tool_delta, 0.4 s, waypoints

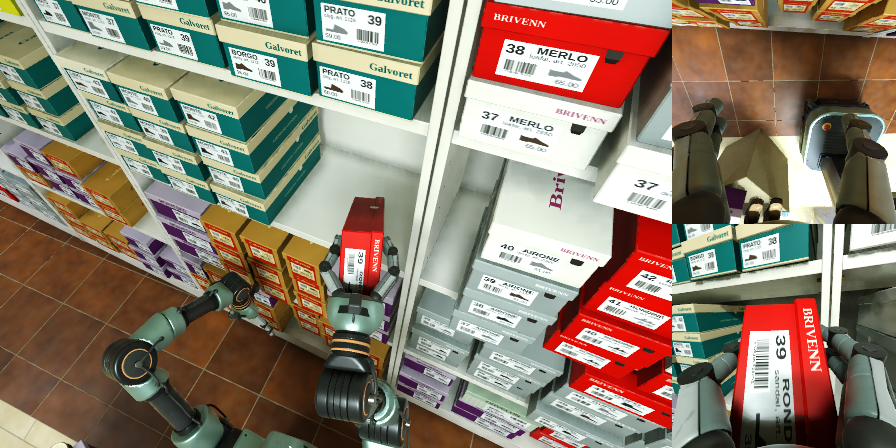R 21 567 395, 16 -24 96, 99 0 -16, 62, tips 0 -43 145, 12 37 147, -12 36 146. L -332 1237 568, 0 100 0, 89 0 -45, 126, tips 0 75 145, 12 -74 147, -12 -74 147. Camera 1886, -4 79 62, 100 5 0

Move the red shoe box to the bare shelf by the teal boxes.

R442481637518514506486t500534491i500472493m500472493 L500500500500500500500
